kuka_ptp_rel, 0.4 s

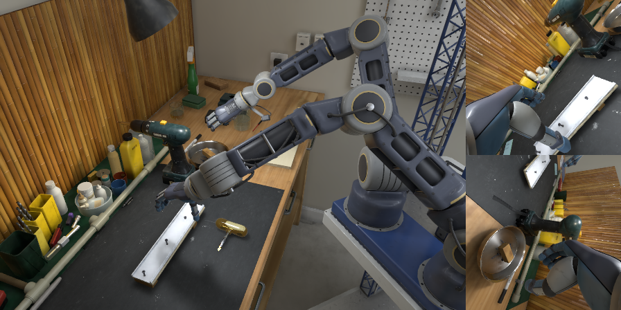R joints 118 42 66 115 -40 5 -61, 471 -610 147, 13 -60 -79, 98 21 0, 41, tips 12 12 105, 18 66 105, 3 66 105, -11 66 102. L joints -66 50 -51 85 89 39 -73, 716 -290 133, 8 -10 -99, -65 75 -13, 80, tips 13 8 104, 18 -85 106, 3 -86 105, -10 -86 102. Torso joints 528. Camera 866 375 787, -33 -74 -59, -91 42 -1

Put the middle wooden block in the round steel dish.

R: PTP_REL {A1 4.40, A2 -1.19, A3 3.89, A4 0.96, A5 7.55, A6 2.09, A7 -7.29}
R: GRIP(41.1)
L: PTP_REL {A1 -1.99, A2 -3.62, A3 -1.57, A4 2.83, A5 -2.59, A6 0.39, A7 0.85}
L: GRIP(80.6)
